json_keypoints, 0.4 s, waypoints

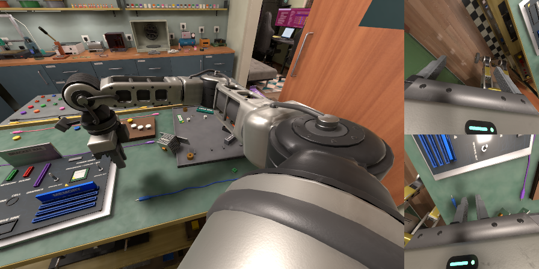R 441 -165 104, 1 0 -100, 79 -61 1, 19. L 380 385 317, 0 0 -100, 0 -100 0, 110. Base. Head -55 40. Camera 89 -70 437, 44 -63 -64, -82 -57 0
{"right": {"points": [440.4, -165.2, 224.0, 426.0, -153.3, 103.9, 456.5, -177.0, 104.1]}, "left": {"points": [380.5, 384.9, 437.1, 380.5, 319.6, 317.2, 380.4, 449.6, 316.9]}, "base": [0.0, 0.0, 0.000], "head": [-0.958, 0.697]}

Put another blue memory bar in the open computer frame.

{"right": {"points": [368.7, -295.2, 221.5, 353.9, -282.9, 101.5, 383.8, -307.4, 101.6]}, "left": {"points": [380.4, 384.6, 437.0, 380.6, 319.5, 317.0, 380.4, 449.5, 316.9]}}
